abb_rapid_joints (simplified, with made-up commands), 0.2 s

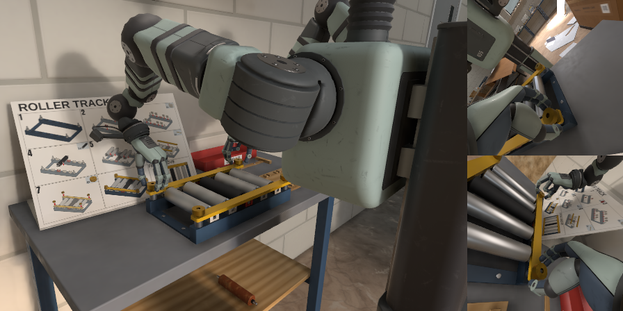R joints 135 20 3 114 -19 -6 -67, 473 -155 73, -1 0 -100, 54 84 0, 36, tips 13 15 104, 20 64 105, 5 64 105, -9 34 55. L joints 110 1 29 61 62 -80 155, 476 147 74, -1 0 -100, 96 26 -1, 36, tips 13 -15 104, 20 -63 105, 6 -64 105, -8 -34 54. Torso joints 712. Base. Camera -173 524 375, 67 -68 -29, -71 -71 2
T_ROB_R: MoveAbsJ [134.5,19.6,2.7,114.0,-19.4,-6.5,-66.9], v10, fine, tool0;
T_ROB_R: g_MoveTo 36.0;
T_ROB_R: Set_thumb [12.5,15.0,104.3];
T_ROB_R: Set_index [20.1,63.5,105.3];
T_ROB_R: Set_middle [5.0,63.8,105.4];
T_ROB_R: Set_ring [-8.6,33.6,55.1];
T_ROB_L: MoveAbsJ [109.9,0.9,29.4,60.9,61.9,-80.4,154.7], v10, fine, tool0;
T_ROB_L: g_MoveTo 36.2;
T_ROB_L: Set_thumb [12.6,-14.6,104.4];
T_ROB_L: Set_index [20.5,-63.0,105.4];
T_ROB_L: Set_middle [5.8,-63.6,105.3];
T_ROB_L: Set_ring [-8.2,-34.0,53.9];
Set_torso [712.2];
Set_base [0.0,0.0,0.0];

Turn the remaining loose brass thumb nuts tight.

T_ROB_R: MoveAbsJ [134.5,19.5,2.8,114.0,-19.3,-6.5,-66.8], v20, fine, tool0;
T_ROB_R: g_MoveTo 36.6;
T_ROB_R: Set_thumb [11.9,14.4,104.5];
T_ROB_R: Set_index [20.0,64.5,105.6];
T_ROB_R: Set_middle [5.0,63.7,105.4];
T_ROB_R: Set_ring [-8.6,33.7,54.9];
T_ROB_L: MoveAbsJ [109.9,0.7,29.1,60.8,61.5,-80.7,154.4], v20, fine, tool0;
T_ROB_L: g_MoveTo 36.7;
T_ROB_L: Set_thumb [12.5,-14.0,104.4];
T_ROB_L: Set_index [19.7,-63.5,105.4];
T_ROB_L: Set_middle [5.6,-63.1,105.2];
T_ROB_L: Set_ring [-8.2,-34.0,54.9];
